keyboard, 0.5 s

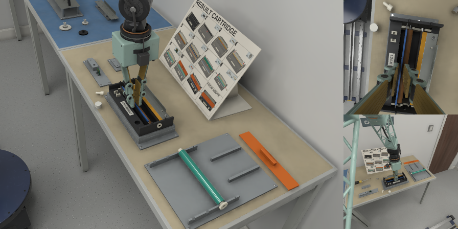R -62 741 905, 0 100 0, 86 0 51, 13. Base. Camera 818, 6 66 75, 100 -8 0

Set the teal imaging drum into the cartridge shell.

> d60 r29 s75 z23
